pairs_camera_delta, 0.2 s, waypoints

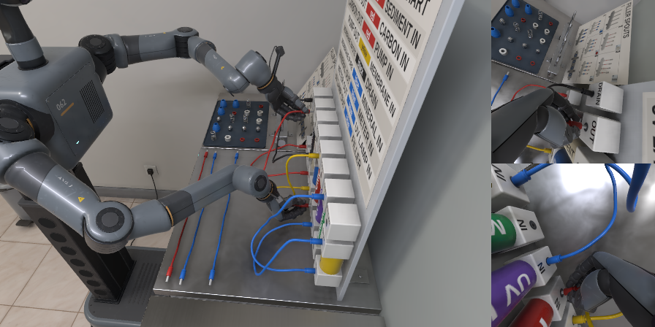R 171 128 922, 88 -7 47, -20 84 51, 3, tips 13 38 123, 24 57 125, 6 60 125, -13 51 121. L 183 -168 950, 85 52 -2, 9 -17 -98, 3, tips 15 -40 123, 25 -62 125, 6 -57 124, -13 -51 119. Base. Camera 791, -3 -74 -67

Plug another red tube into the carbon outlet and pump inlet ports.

R: position x=+2 y=-1 z=+1 rotation rx=+0.1 ry=+0.0 rz=-0.2 grip=-3 thumb thumb_x=+8 thumb_y=+29 thumb_z=-14 index index_x=-2 index_y=-19 index_z=-8 middle middle_x=+0 middle_y=-10 middle_z=-4 ring ring_x=+0 ring_y=+1 ring_z=+0 | L: position x=+8 y=+0 z=+0 rotation rx=-0.1 ry=+0.0 rz=+0.0 grip=-3 thumb thumb_x=+5 thumb_y=-27 thumb_z=-13 index index_x=-1 index_y=+18 index_z=-7 middle middle_x=+0 middle_y=+9 middle_z=-4 ring ring_x=+0 ring_y=+0 ring_z=+0 | base forward=+0 left=+0 turn_left=+0.0
